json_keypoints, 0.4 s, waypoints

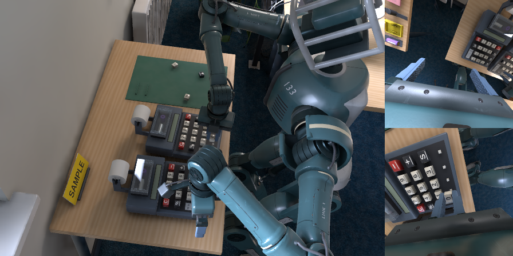R 303 24 866, 0 -1 -100, -99 10 0, 17. L 328 401 1066, 0 0 -100, 15 -99 0, 110. Base. Camera 353 848 1963, 2 -61 -79, -99 -11 7
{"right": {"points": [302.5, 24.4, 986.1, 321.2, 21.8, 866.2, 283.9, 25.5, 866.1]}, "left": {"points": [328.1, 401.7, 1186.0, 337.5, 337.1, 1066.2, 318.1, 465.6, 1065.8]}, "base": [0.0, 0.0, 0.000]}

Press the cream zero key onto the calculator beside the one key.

{"right": {"points": [300.3, 28.9, 982.0, 315.3, 27.6, 862.0, 285.9, 29.4, 862.0]}, "left": {"points": [328.2, 401.6, 1186.1, 337.6, 336.9, 1066.3, 318.1, 465.4, 1065.9]}, "base": [-0.1, -0.1, 0.000]}
